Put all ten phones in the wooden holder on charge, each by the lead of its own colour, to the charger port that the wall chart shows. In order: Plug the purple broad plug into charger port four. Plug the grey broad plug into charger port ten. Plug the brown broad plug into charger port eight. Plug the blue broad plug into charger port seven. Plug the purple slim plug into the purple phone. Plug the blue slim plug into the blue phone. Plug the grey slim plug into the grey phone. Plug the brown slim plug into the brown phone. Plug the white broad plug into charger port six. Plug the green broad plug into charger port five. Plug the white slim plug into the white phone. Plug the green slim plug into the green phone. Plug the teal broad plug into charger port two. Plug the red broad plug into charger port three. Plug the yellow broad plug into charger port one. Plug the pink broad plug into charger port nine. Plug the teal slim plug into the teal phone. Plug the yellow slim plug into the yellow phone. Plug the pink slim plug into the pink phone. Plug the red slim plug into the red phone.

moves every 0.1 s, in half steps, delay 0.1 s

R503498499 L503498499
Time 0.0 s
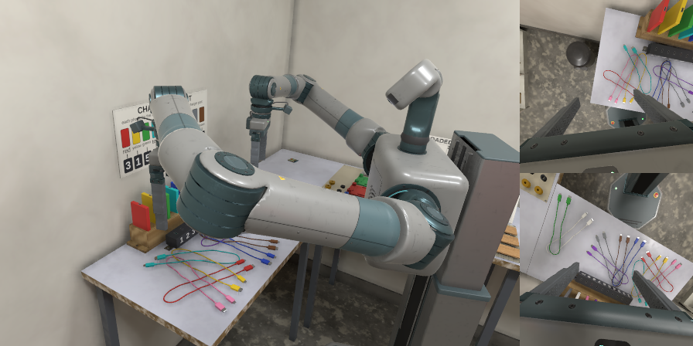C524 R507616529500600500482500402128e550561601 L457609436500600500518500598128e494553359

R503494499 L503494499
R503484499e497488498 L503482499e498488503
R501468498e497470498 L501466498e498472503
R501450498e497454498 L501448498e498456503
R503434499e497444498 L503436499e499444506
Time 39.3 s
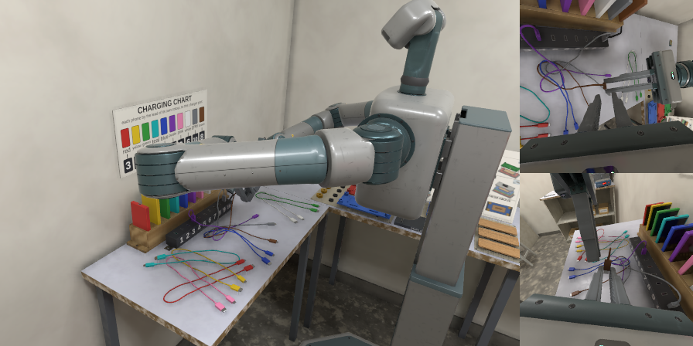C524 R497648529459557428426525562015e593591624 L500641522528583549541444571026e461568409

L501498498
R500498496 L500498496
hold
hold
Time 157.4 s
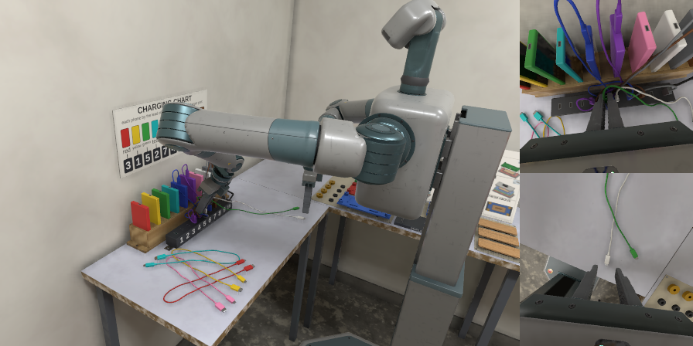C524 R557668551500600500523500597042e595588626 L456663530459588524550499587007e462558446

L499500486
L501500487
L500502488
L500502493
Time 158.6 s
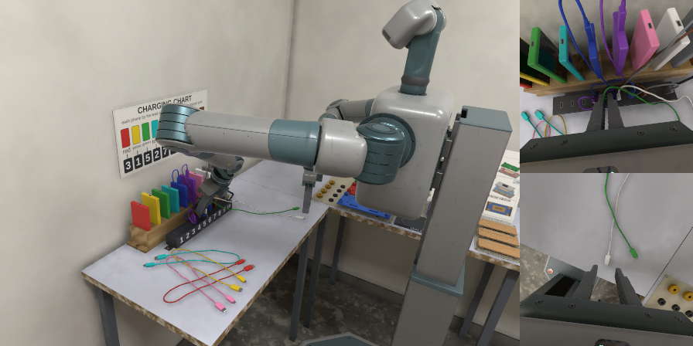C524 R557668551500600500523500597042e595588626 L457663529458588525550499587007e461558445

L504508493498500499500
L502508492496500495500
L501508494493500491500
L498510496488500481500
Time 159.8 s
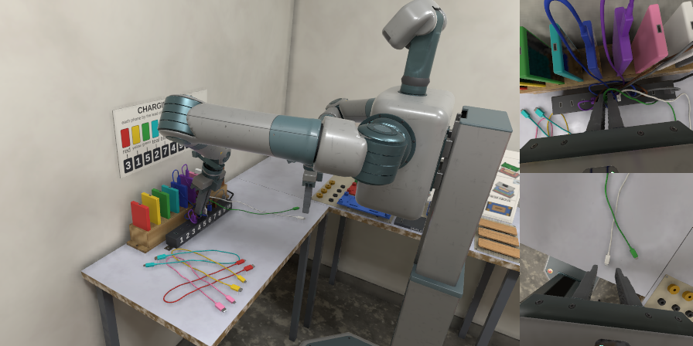C524 R557668551500600500522500597042e594587626 L456664530474595516550499587007e462554448

hold
L501508494
L501504494
L501496494501500503500
L501488494502500508500
L504484493509500517500
L506480494512500523500
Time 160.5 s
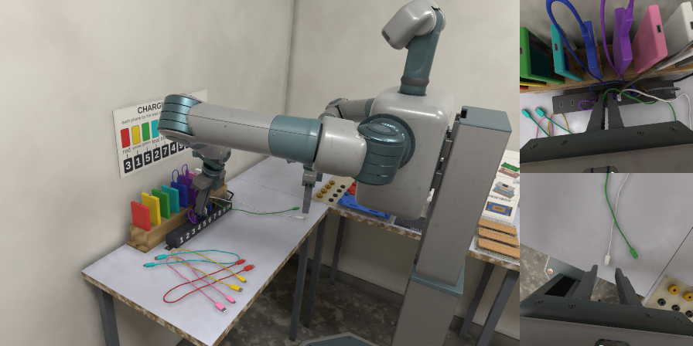C524 R557668552500600500523500597042e594587626 L456663529472595516550500587007e462553447

L506482494513500524500
L505486496511500521500
L504492498508500514500
hold
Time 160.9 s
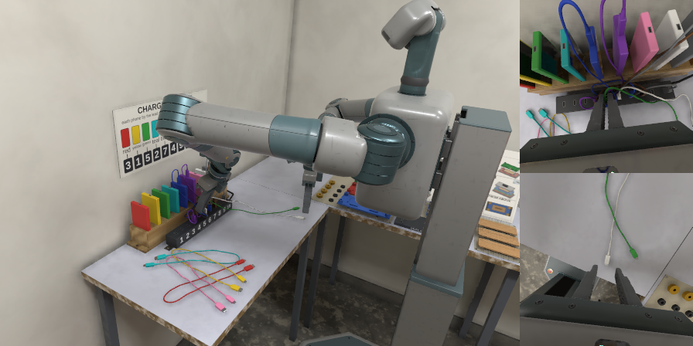C524 R557668551500600500523500597042e594587626 L457661529462590522550501587007e462553446

hold
L501498498
hold
hold
L500500507
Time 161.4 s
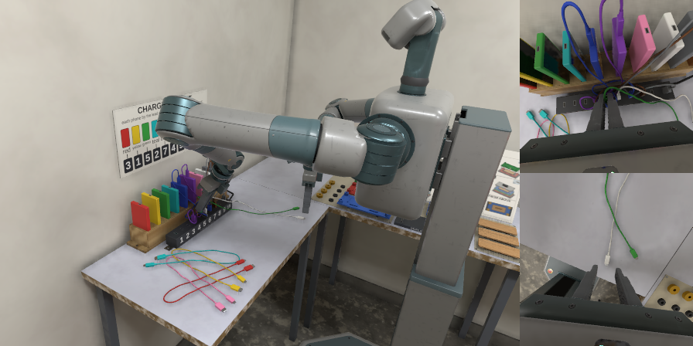C524 R557668551500600500523500597042e594587626 L457661529459588523550501587007e462554446

L502502515
L501508517
L501512510
L502514504
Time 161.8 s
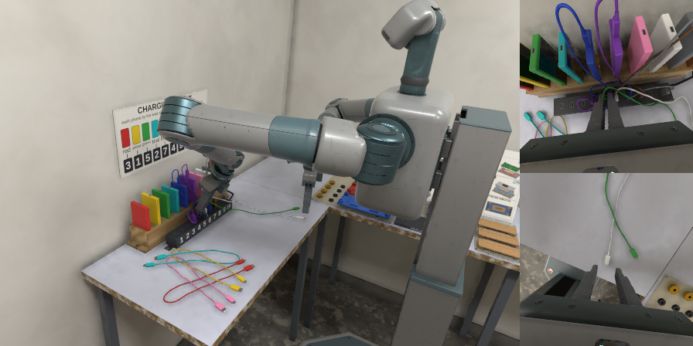C524 R557668551500600500523500597042e594587626 L457661531459588523550501587007e462554448

L503512499
L501508498
hold
L500502496
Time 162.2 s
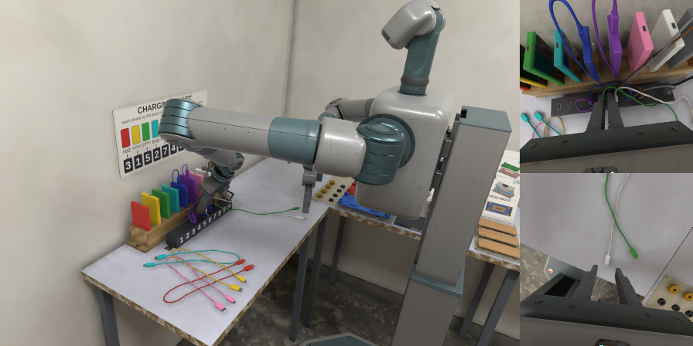C524 R557668551500600500522500597042e594587626 L457663531459588523550501587007e462556449

L501502491
L500502488
L498502487
L499502486
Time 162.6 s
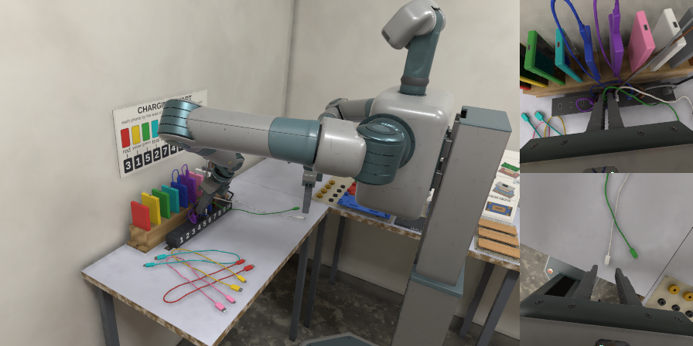C524 R557668551500600500523500597042e594587626 L457663531459588523550501587007e462556448

L499502486
L499502486
L501500487
L501500491
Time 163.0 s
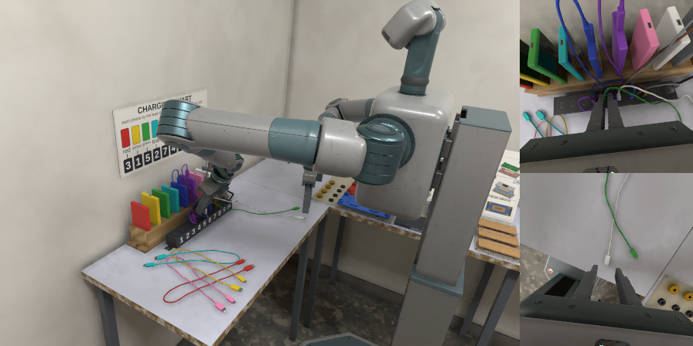C524 R557668551500600500523500597042e594587626 L456663529459588524550500586007e462556446

L501500498
hold
L501500503
L502504501
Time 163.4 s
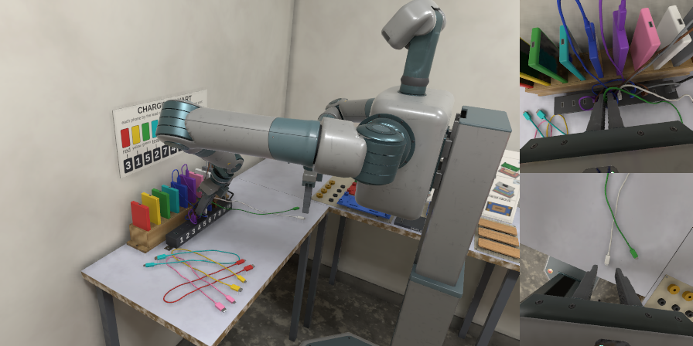C524 R557668551500600500523500597042e594587626 L456663529459588523550501587007e462556446

L502506501
L503508499
L504508498
L503508495
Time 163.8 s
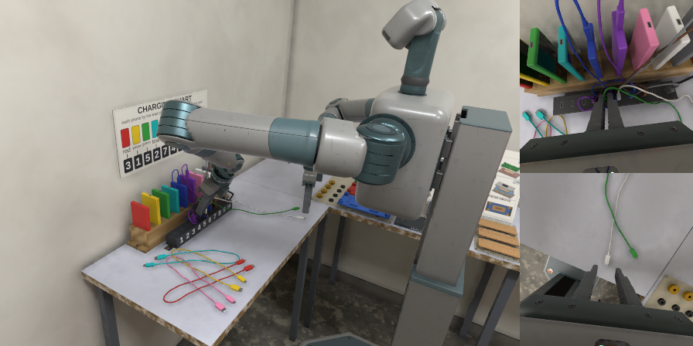C524 R557668551500600500523500597042e594587626 L457664529458588524550501587007e462557447

L504508493
L504508493498500496500
L504508493495500490500e501492505
L499510497488500481500
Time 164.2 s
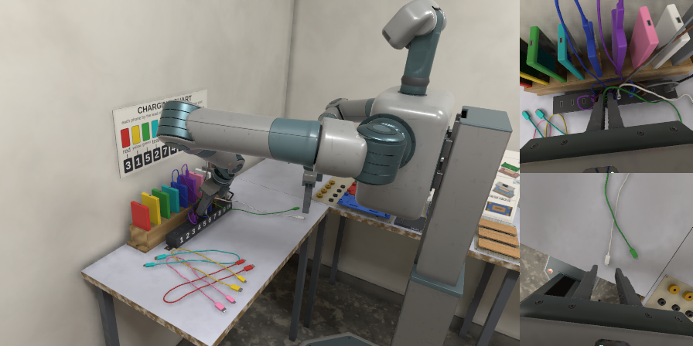C524 R557668551500600500523500597042e594587626 L457664529459588523550500587007e462557446

L496510500484500472500
L492512502484500472500
L492514502488500477500
L495514501492500486500
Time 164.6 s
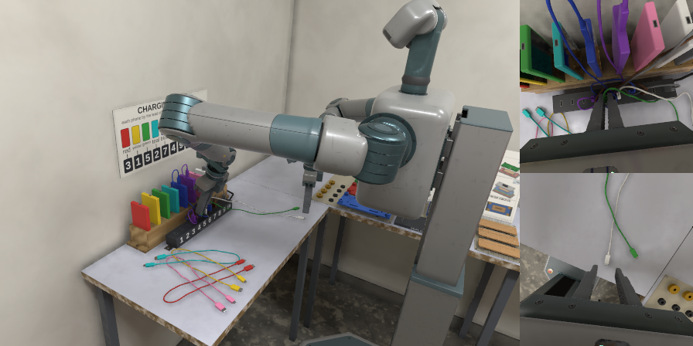C524 R557668551500600500523500597042e594587626 L456664529472594516550500586007e462553449

hold
hold
hold
hold
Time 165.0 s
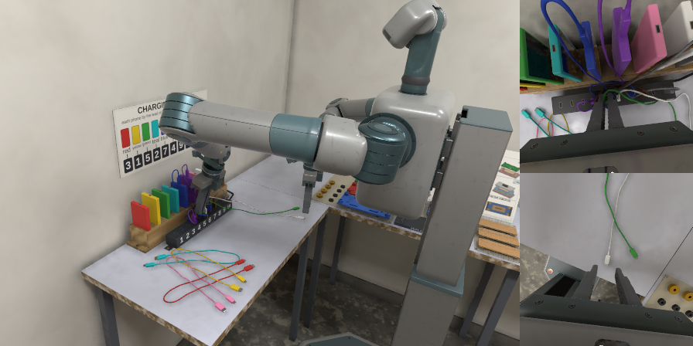C524 R557668551500600500523500597042e594587626 L456664530474595515550500586007e463553449

L502510492
L502504492
L502496492501500503500
L501490494505498508500
L502486492509498517500
L503482495514500523500
